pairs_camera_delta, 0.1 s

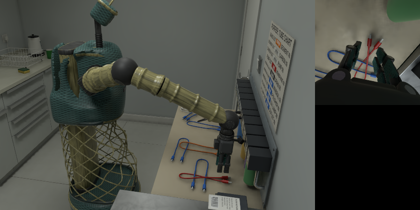R 297 276 1291, -2 91 41, -10 40 -91, 44. Base. Camera 1688, 0 -91 -41

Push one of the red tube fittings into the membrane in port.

position x=-1 y=+2 z=+4 rotation rx=-3.1 ry=-2.0 rz=-0.5 grip=-16 | base forward=+0 left=+0 turn_left=+0.0
